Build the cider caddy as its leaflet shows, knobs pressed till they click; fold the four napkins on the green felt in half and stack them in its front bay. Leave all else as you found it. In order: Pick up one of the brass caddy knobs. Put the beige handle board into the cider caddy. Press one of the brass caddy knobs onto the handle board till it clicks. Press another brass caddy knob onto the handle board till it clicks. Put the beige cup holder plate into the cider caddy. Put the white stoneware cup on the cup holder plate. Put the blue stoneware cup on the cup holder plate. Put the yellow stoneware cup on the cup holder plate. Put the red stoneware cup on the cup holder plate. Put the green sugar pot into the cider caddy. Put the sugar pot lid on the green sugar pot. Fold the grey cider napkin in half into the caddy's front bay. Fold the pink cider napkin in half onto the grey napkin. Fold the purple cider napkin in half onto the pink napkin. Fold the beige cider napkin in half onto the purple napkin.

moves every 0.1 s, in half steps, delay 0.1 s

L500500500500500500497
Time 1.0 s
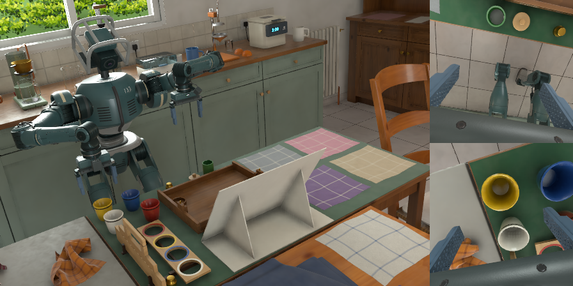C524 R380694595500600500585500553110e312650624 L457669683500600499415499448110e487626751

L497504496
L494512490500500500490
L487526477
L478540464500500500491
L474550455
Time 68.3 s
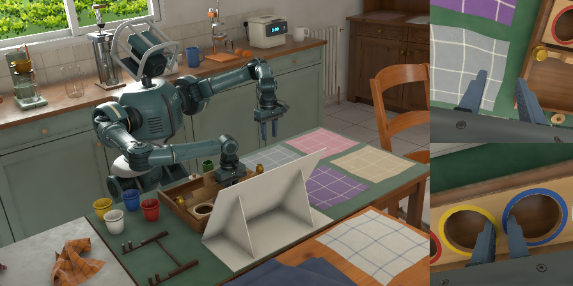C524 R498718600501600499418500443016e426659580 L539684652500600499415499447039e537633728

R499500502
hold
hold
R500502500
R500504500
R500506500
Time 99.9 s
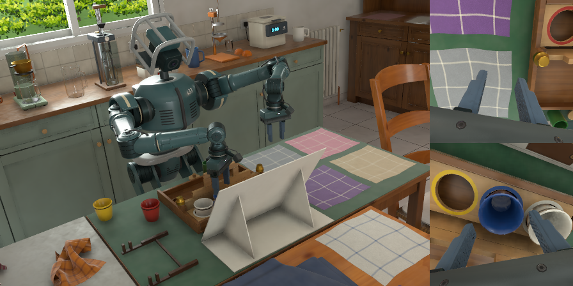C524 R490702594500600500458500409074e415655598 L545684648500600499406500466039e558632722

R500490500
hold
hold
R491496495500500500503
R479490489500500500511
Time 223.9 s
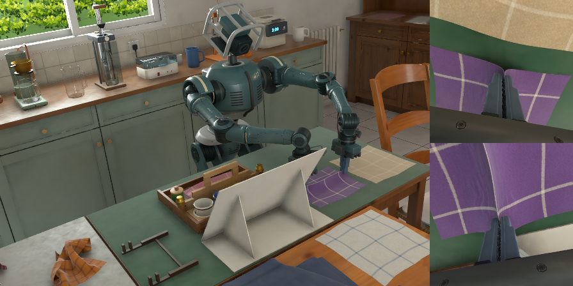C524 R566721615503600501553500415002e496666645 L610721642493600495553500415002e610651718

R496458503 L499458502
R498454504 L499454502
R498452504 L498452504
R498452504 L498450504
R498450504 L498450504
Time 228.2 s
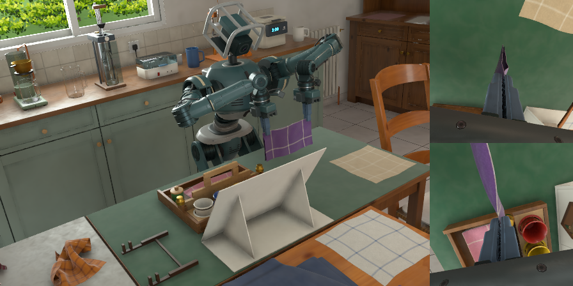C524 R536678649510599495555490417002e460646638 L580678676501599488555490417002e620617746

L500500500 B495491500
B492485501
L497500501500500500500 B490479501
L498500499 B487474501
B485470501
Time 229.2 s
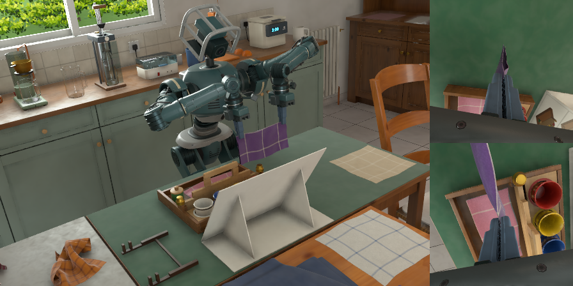C524 R506678645510599495555490417002e430646633 L550678673501599488555490417002e590617743

B485470501
B487474501
R502500501 B489478501
B491483500
B494488500
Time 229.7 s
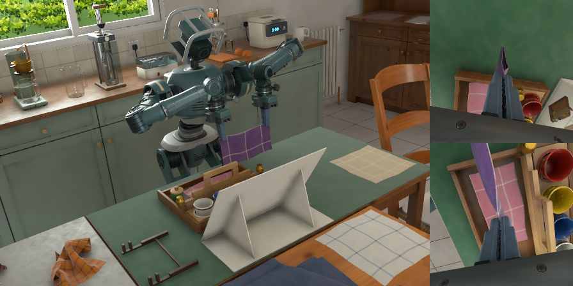C524 R491678643510599495555490417002e416646631 L535678671501599488556490418002e575617742

B497494500
hold
hold
hold
hold
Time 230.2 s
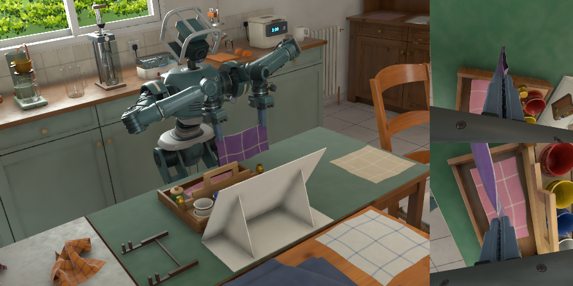C524 R490678643510599495555491417002e414646631 L534678671501599488556490418002e573617741

hold
hold
hold
hold
hold
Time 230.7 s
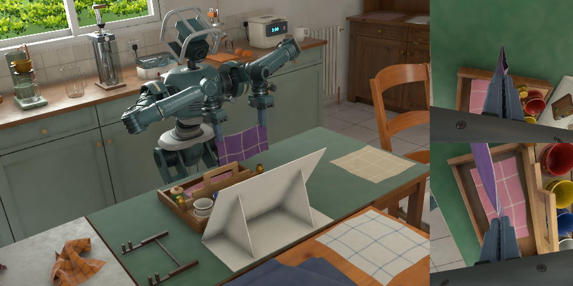C524 R490678643510599495555490417002e414646631 L534678671501599488556490418002e573617741

R496502495 L496502495
R490502488498500499500 L490502488498500499500
R480506478495500497500 L480504478495500497500
R471508469494500495500 L471508469493500496500
R466508462494500495500 L466510462494500495500
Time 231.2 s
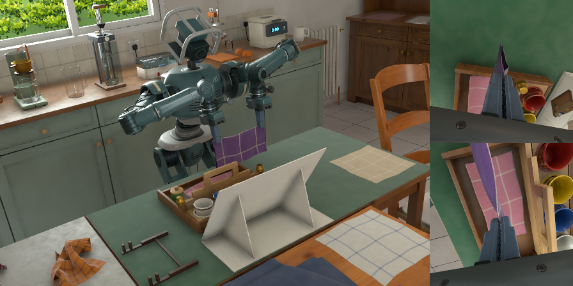C524 R487679640511599493555488418002e411647631 L530679668502599486556487418002e572617739

R463510458493500496500 L463508458494500495500
R461510457491500495500 L461508457491500495500
R461510457491500495500 L464510457491500495500
R461510457491500495500 L463510458492500494500
R461510457494500495500 L463510458492500494500e460494464
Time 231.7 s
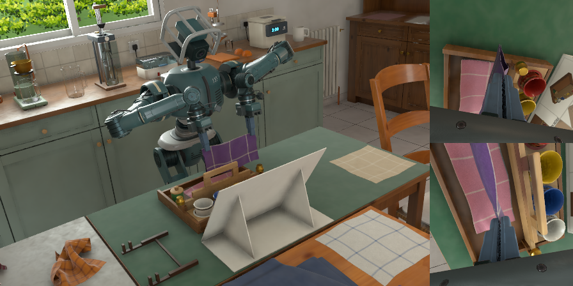C524 R477681628516598486555479419002e397650633 L520681656507598480555480419002e563617728

R461508457494500495500 L461510457491500495500
R463508458491500495500 L464508457491500495500
R470512462491500495500 L471512460493500496500
R477514466493500496500 L480514465493500496500
R492514469493500496500 L492514471491500495500
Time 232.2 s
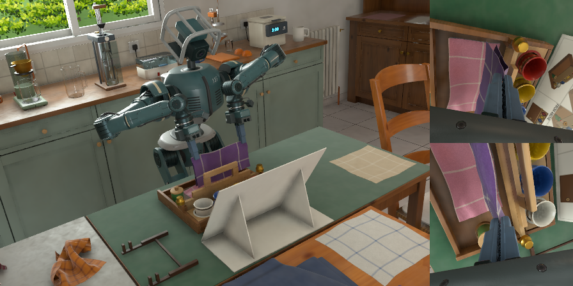C524 R467685616521596479554471421002e384653638 L510685644511596473554471421002e552618717

R502516474494500495500 L504516475492500494500
R509518478494500495500 L509518478494500495500
R511520479493500496500 L513520480495500497500
R515520481493500496500 L515520481495500497500
R515518481493500496500 L515518481493500496500
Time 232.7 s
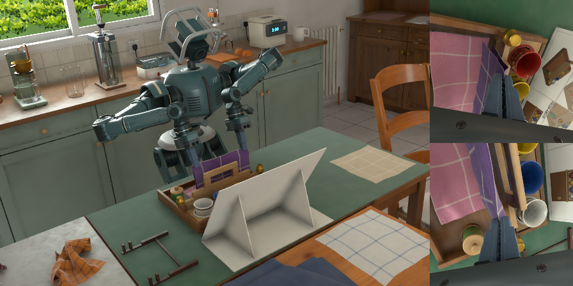C524 R468689611524593474553465423002e383655639 L512689639515593468553465423002e550620714

R510518485495500497500 L509516487496500495500
R506516492497500496500 L506516492497500496500
R503514495 L503514495
R501514498 L501514498
R497516501 L499516502
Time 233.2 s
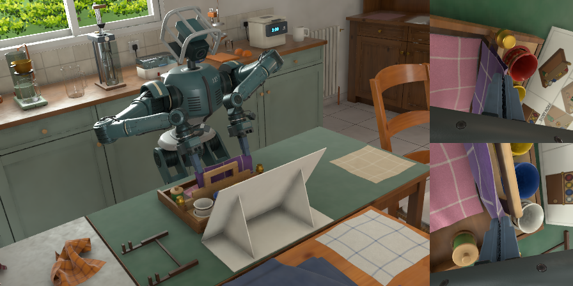C524 R471694608527592471552461424002e383657639 L514693636517592465552461424002e550622713

R498516504 L498516504
R496516507 L497516505
R494516508 L495518509
R492518512 L491518513
R490518515 L489516517
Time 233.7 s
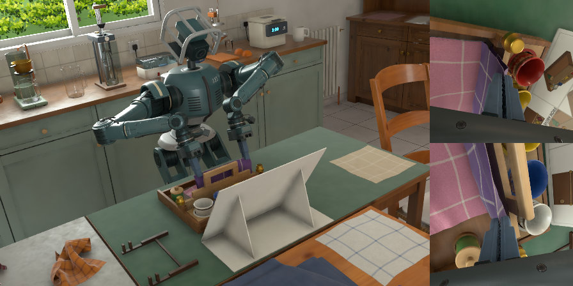C524 R470698609527592471551461424002e382658639 L513698637517592465552461424002e550623712

R488516519 L489516517e497494501
R485516519 L486516518e494494499
R485518519498500499500 L485518519498500499500
R485518519 L486518522
R487518520498500499500 L487518520498502499500
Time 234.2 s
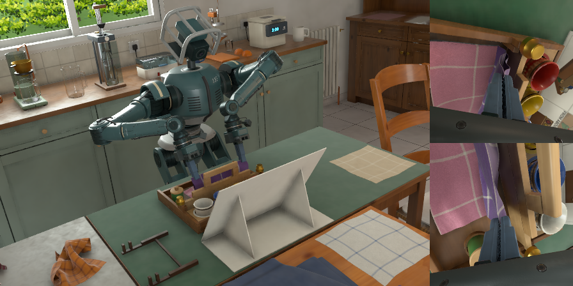C524 R466703615527592470551460424002e376659643 L509703643517592464551460424002e549623712

R486520522498500499500 L485518519498500499500
R484520521 L484520521498500499500
R485520519498500499500 L484520521498500499500
R487522520498500499500 L487522520498500499500
R487522520498500499500 L487522520498500499500
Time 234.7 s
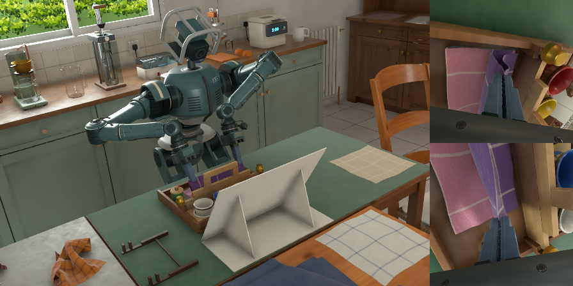C524 R462708620528591469551459425002e372660645 L506708648518591462551459424002e548623711

R485522519 L487522520
R486520518498500499500 L486520518499500497500
R489520517 L487522516
R489522517 L489522517498500499500
R490522515 L490520515
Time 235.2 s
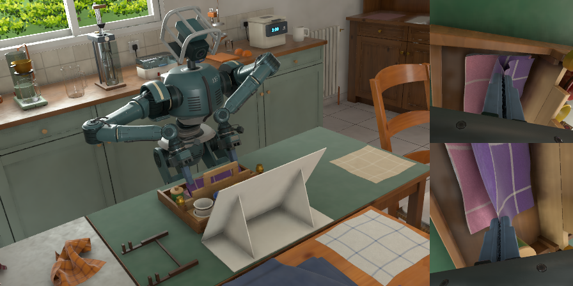C524 R459714625529590468551457425002e368661648 L503714653519590462550457425002e546624709

R490520515498500499500 L490518515
R491518513 L491518513e488502494
R491518513 L492518512
R493516510 L493516510
R495514506 L495514509498500499500
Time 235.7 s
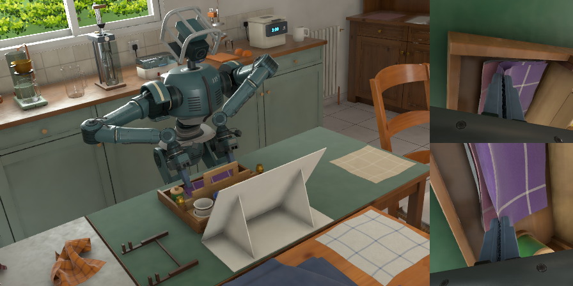C524 R456720629529590467550457425002e366661651 L500719657519590461551457425002e543625708

R497510505 L497510505
R498506504 L498506504
L499504502
L500502500
hold
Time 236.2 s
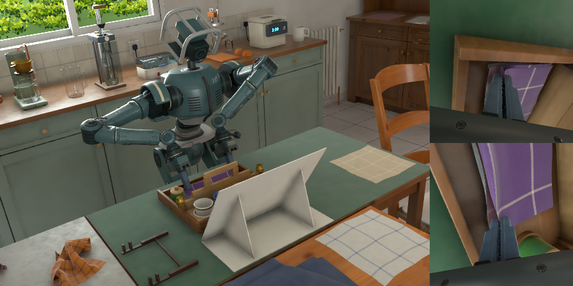C524 R456722630529590467550457425002e365661651 L499721658519590460550456425002e543626707

R500500500
R500500500500500500510 L500500500500500500510
R500500500500500500507 L500500500500500500507
hold
hold
R500500500500500500510 L500500500500500500510
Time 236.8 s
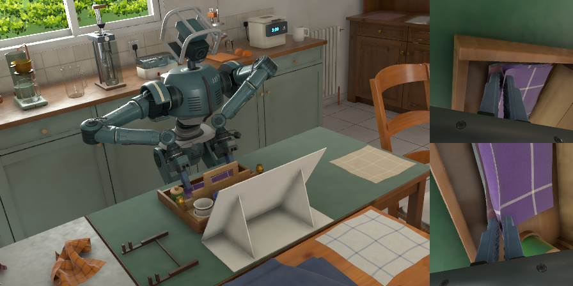C524 R456722630529590467550457425008e365661651 L499721658519590460550456425008e543627707

hold
hold
hold
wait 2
R500498500 L500498500
R498494504 L498492504
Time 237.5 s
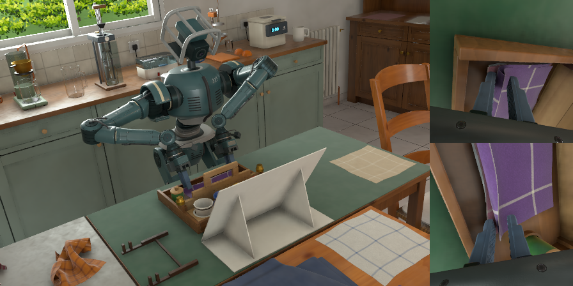C524 R456722630529590467550457425018e365661651 L499721658519590461550456425018e543627707

R497488505 L497486505502500501500
R495484506502500501500 L495484506
R494482508 L494482508502500501500
R494482508502500501500 L494482508502500501500
R495480509504500502503 L495480509504500502503
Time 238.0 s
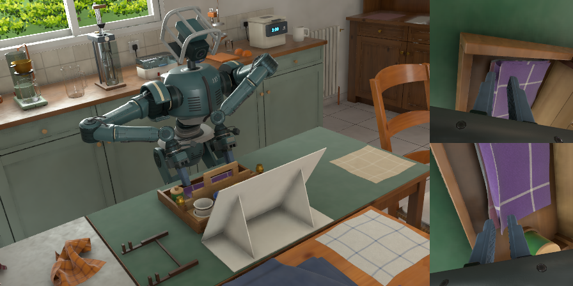C524 R454717632528591468551458425018e364660653 L498717660519590462551458425018e543624708

R496476507505500503500 L495476509505500503500
R493470505508500506508 L498472508508500506508
R492462503513500509500 L499462506513500509500
R495456502517500511504e515488485 L501456507517500511504
R495462502515500510500e515486485 L501462507515500510500
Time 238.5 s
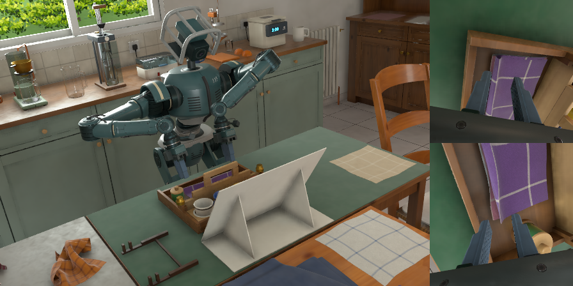C524 R453709633523594476553467422032e364658652 L497709662513594469553467422032e547621711

R495472502512500508500 L502472505512500508500
R497486501 L501486503
R500496500 L500496500
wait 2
B500501500
B500504500
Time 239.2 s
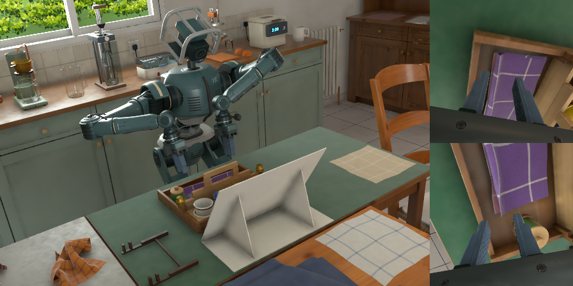C524 R452704633519597483554475420033e367656650 L498704663509597476554475420033e551620714

B501509500
B501514500
B501518500
B501522500
B502525500
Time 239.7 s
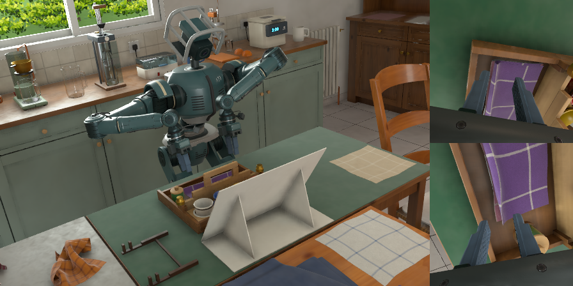C524 R457704636519597483554475420033e371656653 L502704666509597476554475420033e555620717

B502528500
B502532499
B502534499
B502536500
B503537500
